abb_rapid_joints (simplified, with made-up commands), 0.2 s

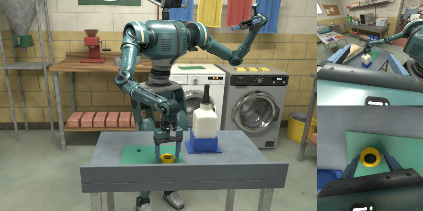R joints 47 30 -44 54 49 -84 -157, 554 -335 30, 0 -1 -100, -21 -98 1, 78. L joints 27 56 22 112 -47 83 -47, 360 272 540, 22 -96 -14, -94 -17 -29, 110. Torso joints 467. Base. Camera 1321 -881 567, -79 52 -32, 54 84 1
T_ROB_R: MoveAbsJ [46.9,30.3,-43.8,53.9,48.8,-83.6,-157.2], v10, fine, tool0;
T_ROB_R: g_MoveTo 77.7;
T_ROB_L: MoveAbsJ [27.2,56.3,22.0,111.8,-46.5,83.5,-47.1], v10, fine, tool0;
T_ROB_L: g_MoveTo 110.0;
Set_torso [467.5];
Set_base [0.0,0.0,0.0];

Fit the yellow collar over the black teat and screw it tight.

T_ROB_R: MoveAbsJ [46.9,30.2,-43.8,53.7,48.8,-83.6,-157.2], v10, fine, tool0;
T_ROB_R: g_MoveTo 45.7;
